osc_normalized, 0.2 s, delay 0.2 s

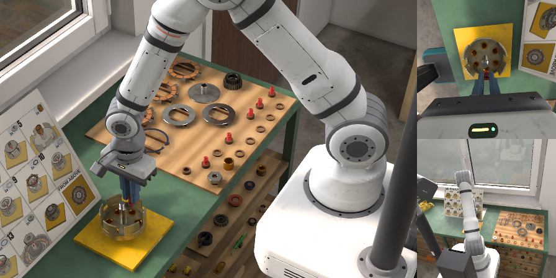R 471 178 94, 0 0 -100, 100 0 0, 11. Base. Camera -191 1011 1192, 37 -65 -66, -86 -51 2

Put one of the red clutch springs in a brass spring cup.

[0.000, 0.000, 0.000, 0.000, 0.000, 0.000, 0.87, 0.000, 0.000, 0.000]
